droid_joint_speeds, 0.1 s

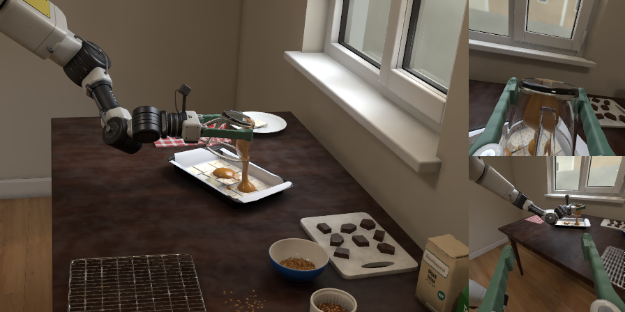R joints 48 52 -28 130 -43 16 -131, 422 -83 292, 7 98 -17, 99 -5 11, 124. L joints 64 42 -64 77 68 -48 39, 740 593 187, 74 67 -3, 67 -74 0, 105. Torso joints 425. Camera 1495 -806 794, -44 80 -40, 86 51 6

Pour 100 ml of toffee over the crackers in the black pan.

[0.00, 0.00, 0.00, 0.00, 0.00, 0.00, 0.00, 0.00, 0.00, 0.00, 0.00, 0.00, 0.00, 0.00, 0.00, 0.23, 0.000]
